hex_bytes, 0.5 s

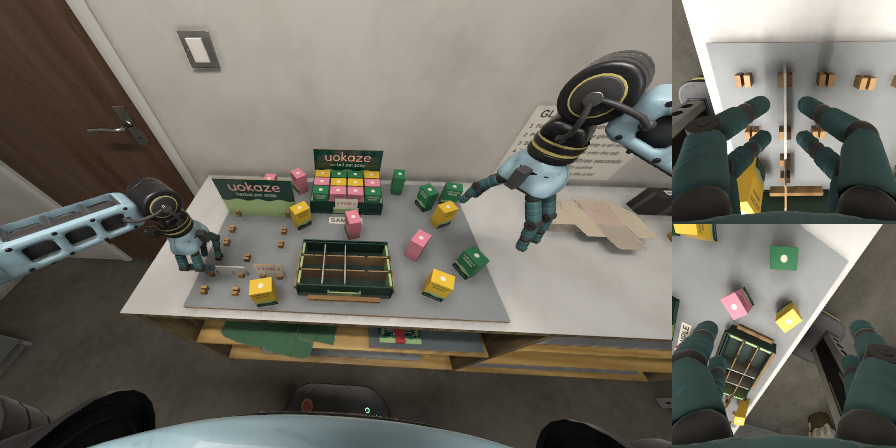R 311 321 288, 0 100 0, 45 0 -89, 112, tips 19 -66 131, 19 66 131, -19 66 131, -19 -66 131. L -340 516 307, 1 100 1, 6 -1 100, 23, tips 19 20 131, 19 -20 131, -19 -20 131, -19 20 131. Base. Head 3 50. Camera 614, 0 77 64, 100 0 0

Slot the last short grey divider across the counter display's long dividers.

8008008008008008000008008008008008008008008008008008008007F880E96B80581D7E3E378007B580080084680180084B7FF8007C17FF800800800800800
